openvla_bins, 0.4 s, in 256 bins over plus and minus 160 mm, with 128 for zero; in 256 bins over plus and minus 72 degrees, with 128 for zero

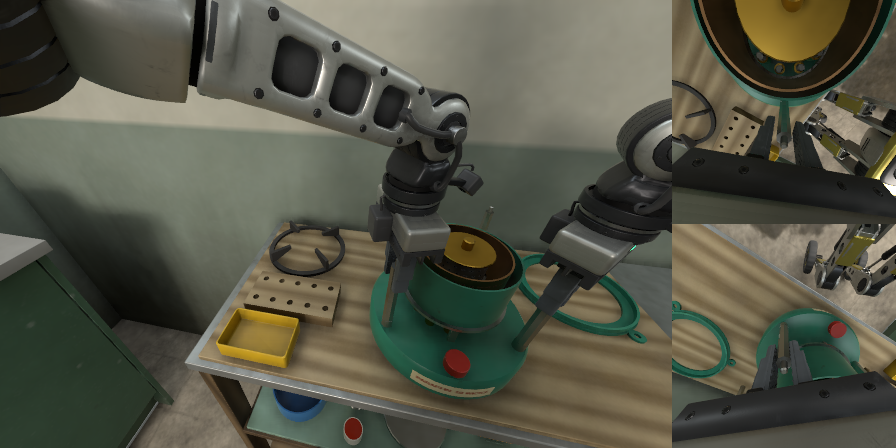R 287 99 334, 0 82 58, -86 29 -42, 17. L 87 73 367, 0 82 58, 14 57 -81, 26. Base. Camera 457, 0 -82 -58

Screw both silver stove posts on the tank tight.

128 128 128 128 196 176 24 128 128 128 128 167 156 21 128 128 128
